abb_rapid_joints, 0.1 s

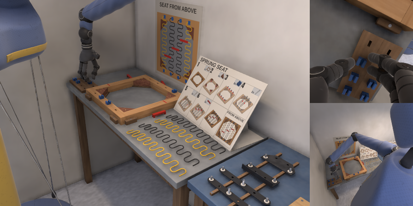R joints 82 11 -115 102 -65 -14 1, 602 78 58, 0 0 -100, -100 2 0, 26, tips 0 -25 177, 15 23 178, -15 23 178. Torso joints 888. Base. Camera -541 -1128 696, 75 49 -45, 55 -84 0
MoveAbsJ [81.7,11.1,-114.9,101.8,-65.3,-13.8,0.9], vmax, fine, tool0;
g_MoveTo 25.6;
Set_thumb [0.0,-25.0,176.8];
Set_index [15.2,23.1,178.2];
Set_middle [-15.2,23.3,178.2];
Set_torso [887.9];
Set_base [0.0,0.0,0.0];

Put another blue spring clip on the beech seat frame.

MoveAbsJ [80.8,10.9,-115.3,100.9,-64.7,-14.4,0.3], vmax, fine, tool0;
Set_thumb [0.0,-25.0,176.3];
Set_index [15.2,23.1,178.0];
Set_middle [-15.2,23.3,178.0];
